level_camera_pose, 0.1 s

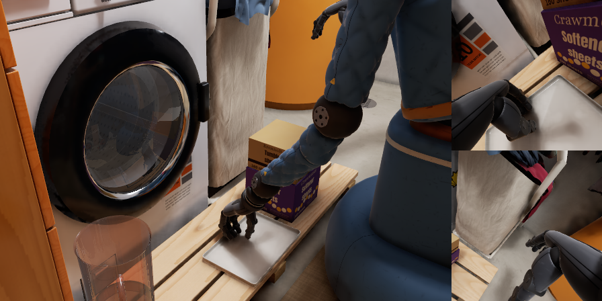R 345 375 1388, 0 100 0, -81 0 59, 96, tips 17 -13 122, 29 106 123, 6 107 125, -18 107 121. L 51 805 943, 11 99 -8, 80 -14 -59, 20, tips 17 -29 123, 25 -65 124, 6 -65 124, -14 -66 121. Camera 891, 0 50 87, 100 -1 0
R586594597500600500419500559096t500500500i500500500m500500500r500500500 L513701486511599492580486441020t500500500i500500500m500500500r500500500

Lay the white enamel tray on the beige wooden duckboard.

L511702487511599492580486441020r500501500
